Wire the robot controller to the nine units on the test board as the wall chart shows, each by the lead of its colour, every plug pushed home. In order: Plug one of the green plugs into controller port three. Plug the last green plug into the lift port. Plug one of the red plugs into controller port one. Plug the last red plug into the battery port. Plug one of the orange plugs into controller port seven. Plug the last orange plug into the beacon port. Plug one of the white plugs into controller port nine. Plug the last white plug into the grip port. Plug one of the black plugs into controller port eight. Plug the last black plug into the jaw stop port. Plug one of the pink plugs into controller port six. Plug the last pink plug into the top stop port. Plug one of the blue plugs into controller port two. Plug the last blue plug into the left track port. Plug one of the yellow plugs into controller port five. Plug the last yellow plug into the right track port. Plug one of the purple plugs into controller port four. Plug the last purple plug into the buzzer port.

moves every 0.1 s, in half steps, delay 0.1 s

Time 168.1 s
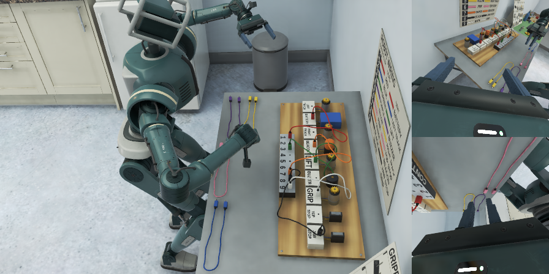C542 R497796561490576565404509474027e449749474 L533767686542540419411500454110e436761737

R474558550529512517500
R487564520522510513500
R496546501512506507500
hold
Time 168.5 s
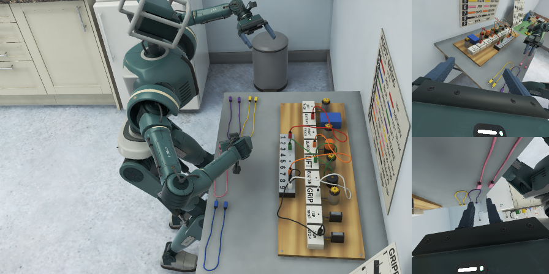C542 R491806573487559580401502483027e450757476 L533767686542540419411500454110e436761737

hold
hold
R493520535e525508510
R485538568500502500500
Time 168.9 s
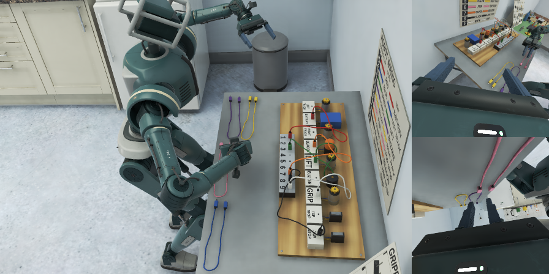C542 R491809573488558581401501484027e451759476 L533767686542540419411500454110e436761737

R489542567
R496536540
R500528516
R502522506
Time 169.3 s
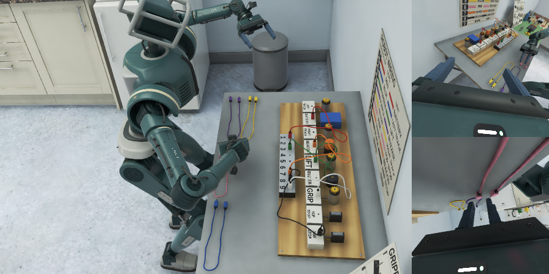C542 R489817585488557581401501485027e458764481 L533767686542540419411500454110e436761737

R501516502
hold
hold
hold
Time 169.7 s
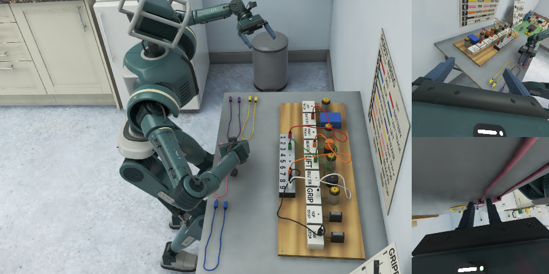C542 R489819585488557581401501485027e458765481 L533767686542540419411500454110e436761737

R500500500498500501473
hold
hold
hold
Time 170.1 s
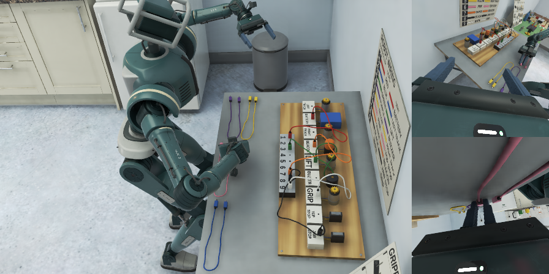C542 R489819585488558581401501485013e458765481 L533767686542540419411500454110e436761737

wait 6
R500502500
hold
hold
R502484499497498497500
R506464498494494491500
R512446497486488485500
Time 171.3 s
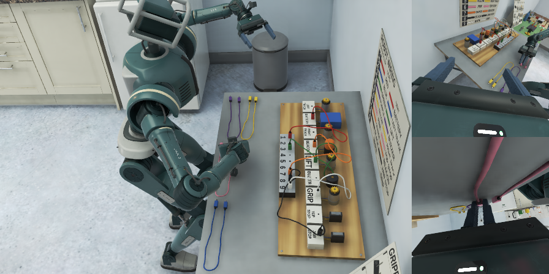C542 R489819585488558580401501484012e458764481 L533767686542540419411500454110e436761737

R516438492478482479500
R530434480471474470500
R543436466469472467500
R555438457466470466500
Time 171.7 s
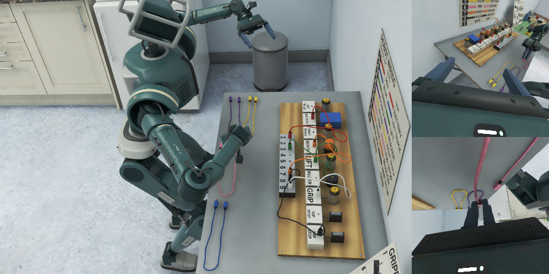C542 R493806583489571570405513471012e463756481 L533767686542540419411500454110e436761737

R560440451464470464500
R561444449463468462500
R563446448463468462500
R566456445463468462500e524454512
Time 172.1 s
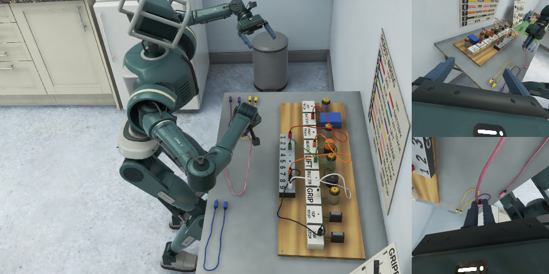C542 R504794573496588547419525447012e469746483 L533767686542540419411500454110e436761737

R570466442463470462500e515458509
R573480439463470462500
R575492439464470464500
R576498436464468464500
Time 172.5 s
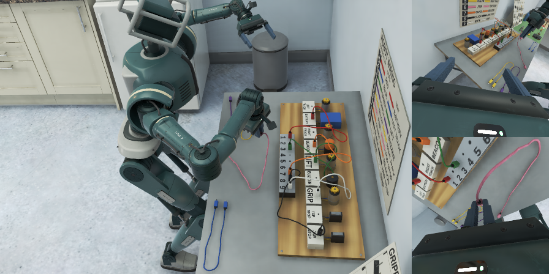C542 R519787561514596524441527424012e473738485 L533767686542540419411500454110e436760737

R576502435463470462500
R572508437465470462500
R568518443466470464500
R548536456469474467500
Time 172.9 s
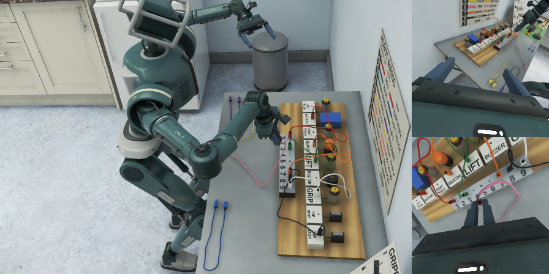C542 R534787548536593504466517408012e473737485 L533767686542540419411500454110e436760737

R529550470473478470500
R510554485479482476500
R500548494486486485500
R498538499492492492500
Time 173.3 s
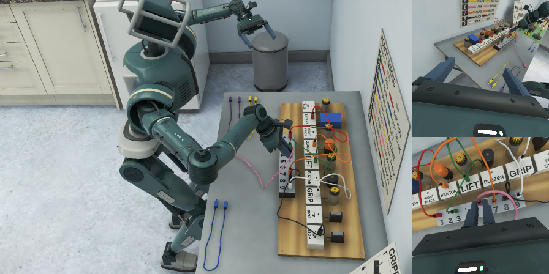C542 R541796541554584493484503401012e470742483 L533767686542540419411500454110e436760737

R498530501
R498516501
hold
R500500500
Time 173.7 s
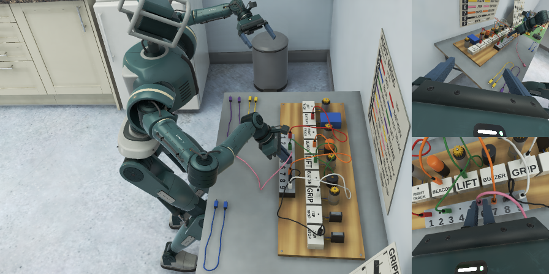C542 R541802541557582492488499401012e470745483 L533767686542540419411500454110e436760737

hold
hold
hold
R498508501500502500500
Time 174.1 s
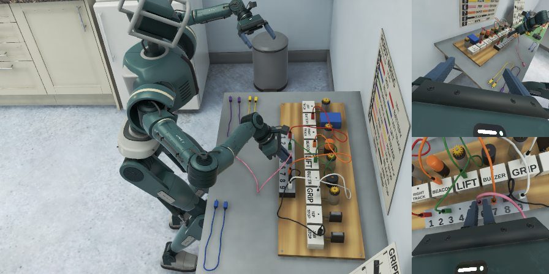C542 R541802540557582492487499401012e470745483 L533767686542540419411500454110e436760737

R498514501
R498516501
R500512500
R500512500e502496499
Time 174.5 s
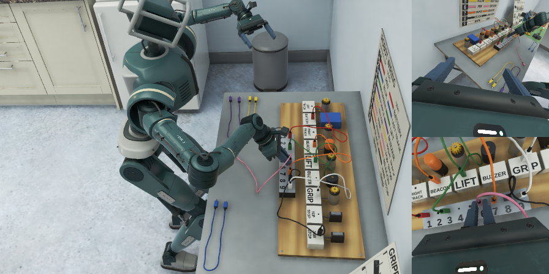C542 R541804541557582492487499401012e470746484 L533767686542540419411500454110e436760737

R500512500
R500508500
R500506500
hold
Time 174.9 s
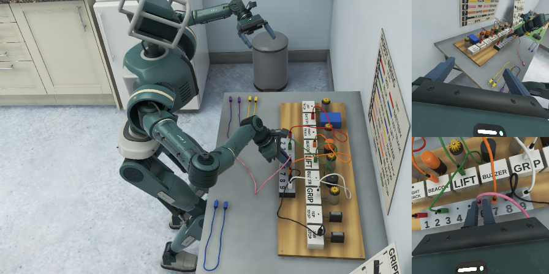C542 R541806541558581492487499401012e471745484 L533767686542540419411500454110e436761737

hold
R500514500
R500522500
R500526500
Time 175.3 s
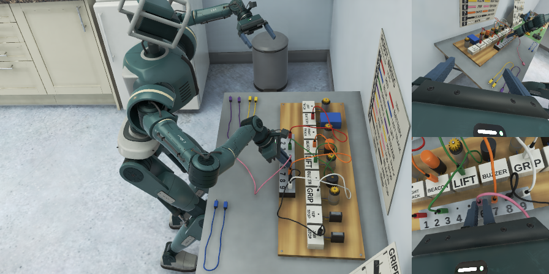C542 R541807541557581492487499401012e471746484 L533767686542540419411500454110e436761737

R500528500
hold
R500518500
R500508500
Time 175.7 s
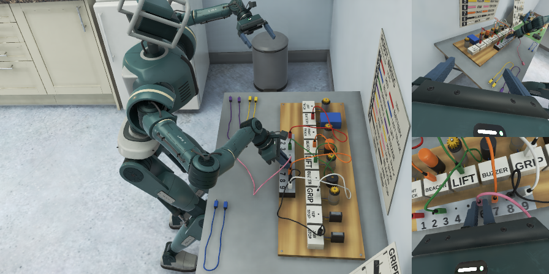C542 R541808541559581491486499401012e471747484 L532767686542540419411500454110e436761737

R500500500
R500498500
hold
hold
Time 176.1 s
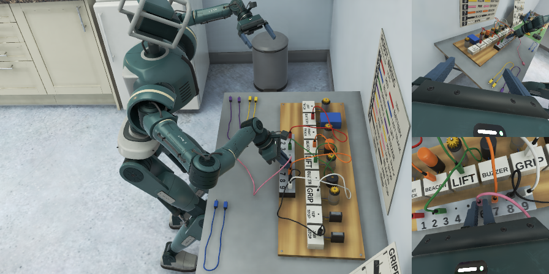C542 R541808541557581492487499401012e471746484 L533767686542540419411500454110e436761737

R500498500500500500515
R498496501500500500511
R492486500
R486472502
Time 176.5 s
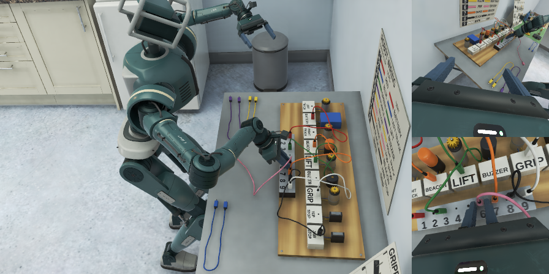C542 R541808541557582492487499401023e471746484 L533767686542540419411500454110e436761737

R478456504502502501500
R474446503504504507504
R472442503511508518500
R470444504516514529500
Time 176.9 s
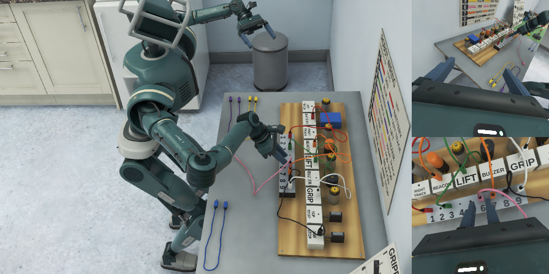C542 R537800541556583492485501401023e469743482 L533767686542540419411500454110e436761737

R460446513522520538500
R446450523526522545500
R433474536529524548500
R426500548530524552500
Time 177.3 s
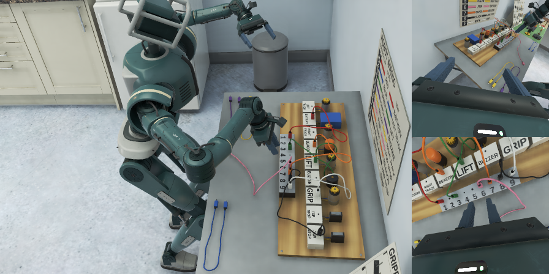C542 R528788544533594500472510405027e469737482 L533767686542540419411500454110e436761737

R423520553530526552500e513504509
R426526555530526552500
R426528555530526552500
R426528555530526552500
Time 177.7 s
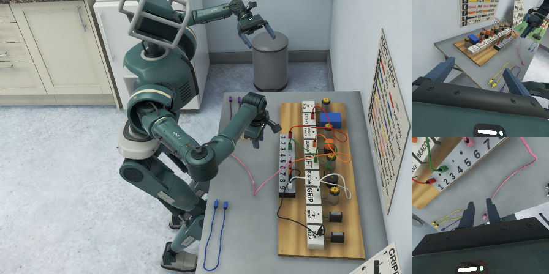C542 R513790554500598519450516415027e471738484 L533767686542540419411500454110e436761737

R427530554530526550500
R431532551530526550500
R442542540529524548500
R458552528526522543500
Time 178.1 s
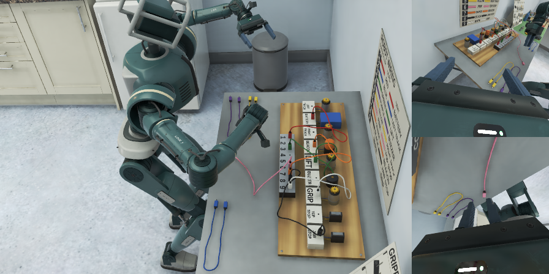C542 R496798567468584545428510431027e469748483 L533767686542540419411500454110e436761737

R476556512521516534500
R488554503515512527500
R498534499508508514500
R499514498503504505500
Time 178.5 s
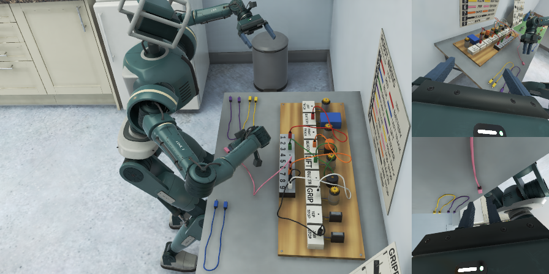C542 R492807569457569559420502440027e467755483 L533767686542540419411500454110e436761737

hold
hold
R479516530499502498503e508502506
R459532556498504499500
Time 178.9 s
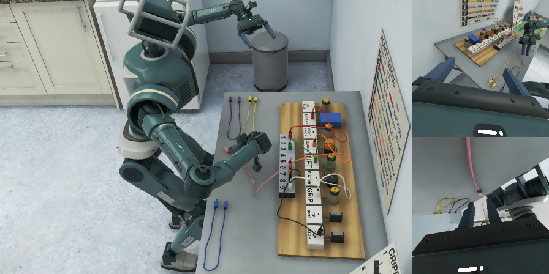C542 R492809569457567561419501441027e467756483 L533767686542540419411500454110e436761737

R460538552498504501496
R477534531500502500500
R490528515
R496524507
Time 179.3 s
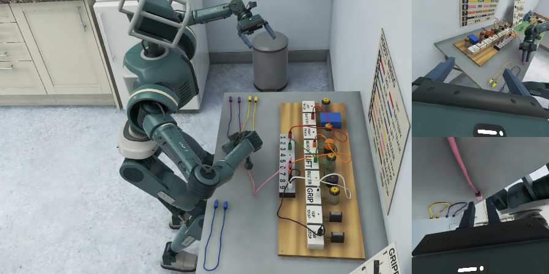C542 R485816578458567561418501443025e469759485 L533767686542540419411500454110e436760737

R499516502
R500508500
hold
hold
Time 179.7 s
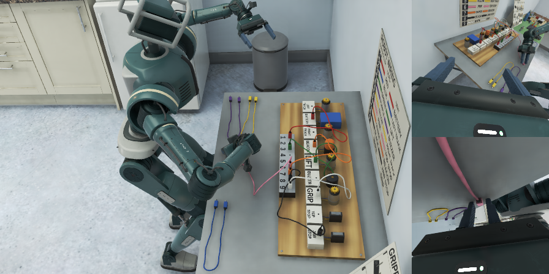C542 R485819579458567561418501443025e469761486 L533767686542540419411500454110e436760737

R502500499500500500475
hold
R500500500
hold
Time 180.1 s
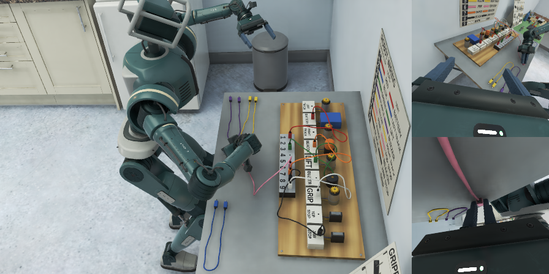C542 R485820579458567561418501443013e469761486 L533767686542540419411500454110e436760737

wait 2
R500502500
R500506500
R500508500
hold
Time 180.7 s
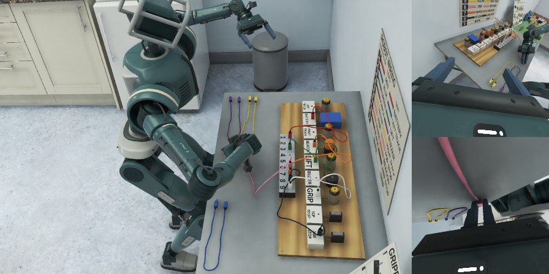C542 R485820579458567562418501443012e469761486 L533767686542540419411500454110e436760737

hold
R500506500
R502488499497500497500
R505464497494498493500
R512438491491496488500
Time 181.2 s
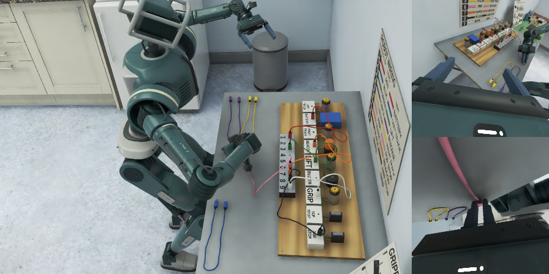C542 R485818579459568561418501443012e469761486 L533767686542540419411500454110e436761737

R520422480485492483500
R533420462482490478500e503436489
R544426447479490475500
R550428437479490475500
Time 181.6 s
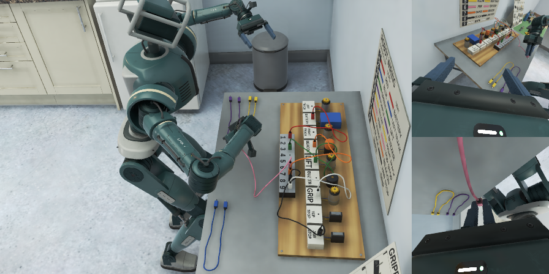C542 R490803574466579551421506438012e470751484 L533767686542540419411500454110e436761737

R553430434479490475500
R554434432479490475500
R556436429478490473500
R557444427478490473500
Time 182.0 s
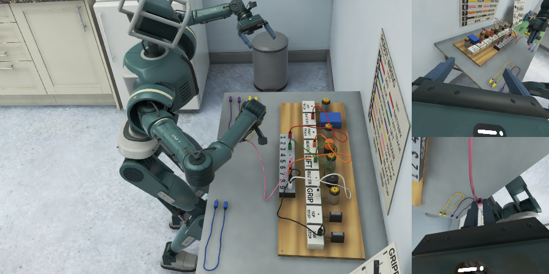C542 R501788560479591535427510432012e468741482 L533767686542540419411500454110e436760737

R561454424479492475500
R564470421479492475500
R567484416478490473500
R566496414478490473500
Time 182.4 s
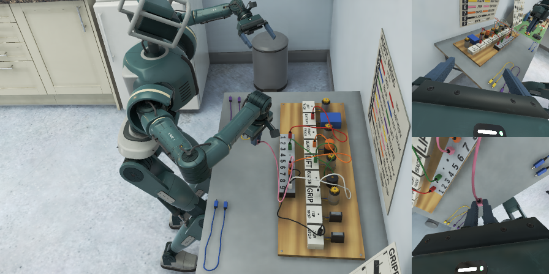C542 R514780543495598520434512426012e465736480 L533767686542540419411500454110e436760737

R570500411476490473500e486492493
R569502416477490475500e488490495
R571502415478490473500
R570502413478490473500
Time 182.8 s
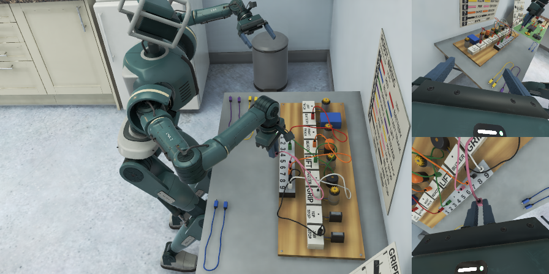C542 R528780525513599505442511419012e462734479 L533767686542540419411500454110e436761737

R570504413478492473500
R568504414478492473500
R568504414478490473500
R568504414478490473500
